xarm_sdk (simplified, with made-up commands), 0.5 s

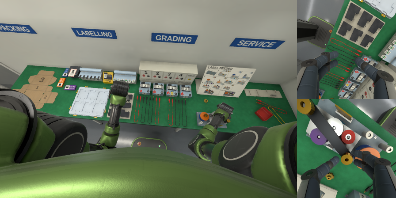R 432 -538 95, 0 0 -100, -62 79 0, 32, tips 0 -25 145, 12 24 146, -12 24 146. L 423 199 310, 0 0 -100, 93 37 0, 38, tips 0 28 145, 12 -27 147, -12 -27 147. Base. Camera 93 5 1010, 42 4 -91, 10 -100 0
right.set_servo_cartesian([431.5, -538.0, 94.6, -179.8, -0.1, -141.9])
right.set_gripper_position(215)
right.move_thumb(0.0, -25.3, 145.1)
right.move_index(11.5, 24.0, 146.4)
right.move_middle(-11.5, 23.6, 146.4)
left.set_servo_cartesian([422.9, 199.5, 310.3, -180.0, 0.0, 111.7])
left.set_gripper_position(257)
left.move_thumb(0.0, 28.2, 145.2)
left.move_index(11.5, -26.9, 146.8)
left.move_middle(-11.5, -27.3, 147.0)
base.move(0.0, 0.0, 0.0)

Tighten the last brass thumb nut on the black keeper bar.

right.set_servo_cartesian([431.2, -538.5, 94.7, -179.9, -0.1, -162.5])
right.set_gripper_position(134)
right.move_thumb(0.0, -18.7, 145.1)
right.move_index(11.5, 16.1, 146.4)
right.move_middle(-11.5, 16.7, 146.4)
left.set_gripper_position(258)
left.move_thumb(0.0, 28.3, 145.2)
left.move_index(11.5, -26.7, 146.7)
left.move_middle(-11.5, -27.4, 146.9)
